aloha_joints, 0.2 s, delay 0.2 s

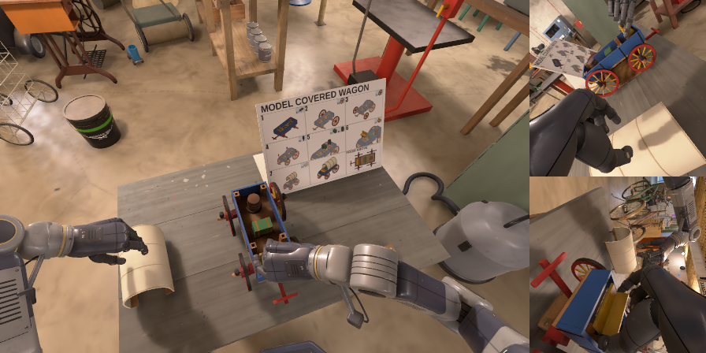R joints 25 38 -72 122 33 -73 -44, 398 62 153, 66 11 -75, -17 99 0, 47, tips 14 3 124, 14 86 125, 6 45 63, -10 43 55, -22 42 51. L joints 69 61 -55 68 96 -105 -81, 449 384 131, 3 -15 -99, -21 97 -15, 23, tips 15 -21 124, 15 -73 126, 6 -43 74, -10 -40 66, -21 -39 59. Torso joints 535. Base. Camera 204 122 731, 57 -10 -81, -16 -99 2
[1.210, 1.072, -0.959, 1.181, 1.679, -1.831, -1.414, 0.23, 0.015, -0.021, 0.124, 0.015, -0.073, 0.126, 0.006, -0.043, 0.074, -0.010, -0.040, 0.066, -0.021, -0.039, 0.059, 0.443, 0.659, -1.259, 2.123, 0.580, -1.269, -0.762, 0.49, 0.014, 0.003, 0.124, 0.014, 0.086, 0.125, 0.006, 0.045, 0.063, -0.010, 0.043, 0.055, -0.022, 0.042, 0.051, 0.535, 0.000, 0.000, 0.000]

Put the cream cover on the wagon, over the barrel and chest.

[1.210, 1.073, -0.959, 1.181, 1.679, -1.831, -1.413, 0.23, 0.015, -0.020, 0.124, 0.015, -0.073, 0.126, 0.006, -0.044, 0.074, -0.010, -0.040, 0.066, -0.021, -0.039, 0.060, 0.442, 0.659, -1.259, 2.122, 0.580, -1.269, -0.761, 0.57, 0.015, 0.000, 0.124, 0.015, 0.094, 0.125, 0.006, 0.044, 0.069, -0.010, 0.041, 0.061, -0.021, 0.040, 0.056, 0.535, 0.000, 0.000, 0.000]
